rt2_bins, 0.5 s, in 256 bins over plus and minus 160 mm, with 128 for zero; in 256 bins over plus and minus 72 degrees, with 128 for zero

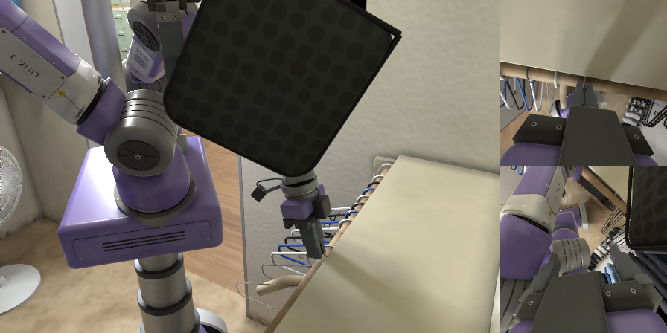R 93 -230 1335, 0 0 -100, 0 -100 0, 94. L 322 -241 953, 19 -20 -96, -71 -71 0, 5. Camera 86 -827 1458, 17 88 -45, 98 -21 -4

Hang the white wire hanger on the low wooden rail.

0 128 128 128 128 128 128 0 130 126 119 128 128 128 255
